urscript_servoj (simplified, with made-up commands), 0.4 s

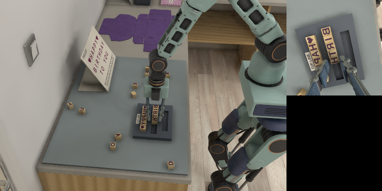R joints -17 38 -4 115 6 27 98, 461 102 863, 1 1 -100, -100 0 -1, 32. Torso joints 400. Base. Camera 437 1048 1793, 6 -75 -65, -100 -8 1
servoj([-0.2912, 0.6613, -0.0746, 2.0018, 0.1126, 0.4708, 1.7035])
rq_move(195)
set_torso([0.400])
set_base([0.000, 0.000, 0.0000])

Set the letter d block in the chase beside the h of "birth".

servoj([-0.2556, 0.5996, 0.0318, 2.0108, -0.0373, 0.5256, 1.4971])
